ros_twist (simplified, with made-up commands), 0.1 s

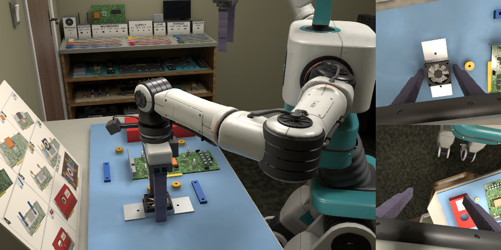R 339 -155 1126, 0 0 -100, 0 100 0, 128. L 384 398 878, 0 0 -100, 46 -89 0, 75. Base. Camera 137 1061 1393, 24 -88 -41, -97 -26 0

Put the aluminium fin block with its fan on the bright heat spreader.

right_twist: {linear: {x: 0.000, y: 0.000, z: 0.000}, angular: {x: 0.00, y: 0.00, z: 0.00}}
right_gripper: {position: 0.128}
left_twist: {linear: {x: 0.000, y: 0.000, z: 0.000}, angular: {x: 0.00, y: 0.00, z: 0.00}}
left_gripper: {position: 0.043}
cmd_vel: {linear: {x: 0.000, y: 0.000}, angular: {z: 0.00}}
